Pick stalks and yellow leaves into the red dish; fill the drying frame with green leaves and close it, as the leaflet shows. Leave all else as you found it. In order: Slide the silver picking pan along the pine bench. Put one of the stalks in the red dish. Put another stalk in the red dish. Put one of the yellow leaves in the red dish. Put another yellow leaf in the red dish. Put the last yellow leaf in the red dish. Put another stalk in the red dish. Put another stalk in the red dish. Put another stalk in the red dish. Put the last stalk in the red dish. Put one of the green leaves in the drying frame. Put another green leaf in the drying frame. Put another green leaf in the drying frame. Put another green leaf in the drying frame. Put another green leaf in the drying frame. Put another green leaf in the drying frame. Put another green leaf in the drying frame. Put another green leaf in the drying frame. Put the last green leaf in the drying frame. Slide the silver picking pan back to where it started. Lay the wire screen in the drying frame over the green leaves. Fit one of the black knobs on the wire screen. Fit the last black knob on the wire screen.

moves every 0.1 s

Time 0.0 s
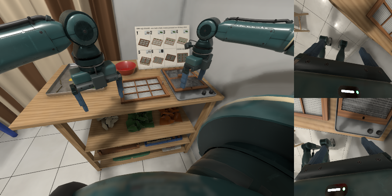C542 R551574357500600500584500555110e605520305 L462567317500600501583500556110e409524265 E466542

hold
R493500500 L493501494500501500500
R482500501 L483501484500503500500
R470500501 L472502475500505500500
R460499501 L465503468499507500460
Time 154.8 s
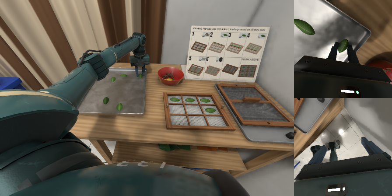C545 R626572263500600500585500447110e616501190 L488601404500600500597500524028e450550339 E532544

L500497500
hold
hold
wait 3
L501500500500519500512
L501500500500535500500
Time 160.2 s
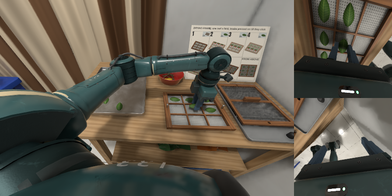C545 R626572263500600500585500447110e616501190 L553595332500600500494500400028e479551334 E532544

L500512500
L500509500
L500506500500500500510
L500503500500500500506
hold
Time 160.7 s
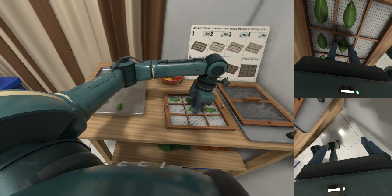C545 R626572263500600500585500447110e616501190 L553599332500600500494500400033e478553334 E532544

hold
hold
hold
L499486501
L495473504
L483471513
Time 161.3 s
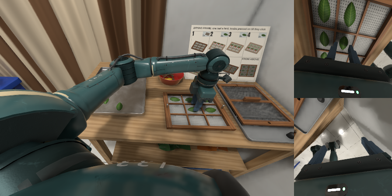C545 R626572263500600500585500447110e615501190 L552593332500600500494500400034e478551335 E532544

L471477523499499500506e471486510
L463486530e464490510
L460493531500499500500
L459498532500498500500
L459500532
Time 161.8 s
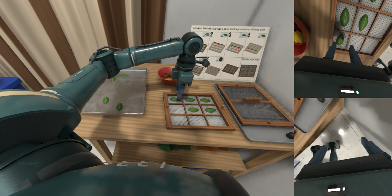C545 R626572263500600500585500447110e616501190 L533587347501600500496500400040e459547339 E532544

L459500532500498501500
L459500532
L459500532500498500500
L458501533500498500500
L459500533500498500500
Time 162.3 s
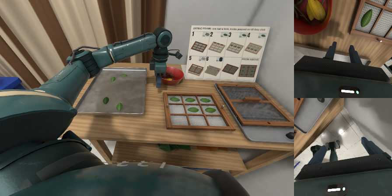C545 R626572263500600500585500447110e616501190 L510587365500600500500500400040e442547339 E532544

L459500533500498500500e475494496
L459500532500498500500
L459500532500498500500
L459500533501498500500
L459500533501498500500
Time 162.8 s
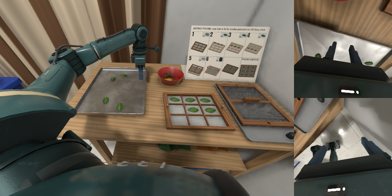C545 R626572263500600500585500447110e616501190 L488587383501600500503500400040e430546336 E532544

L459500532500498501500
L459500532
L459502532501499500500
L462505530501499500500
L471510523
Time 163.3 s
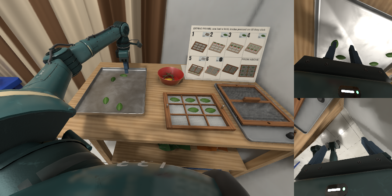C545 R626572263500600500585500447110e616501190 L468588398500600500505500400040e428545336 E532544

L482514516501499500500
L492510508
L498504502
hold
hold
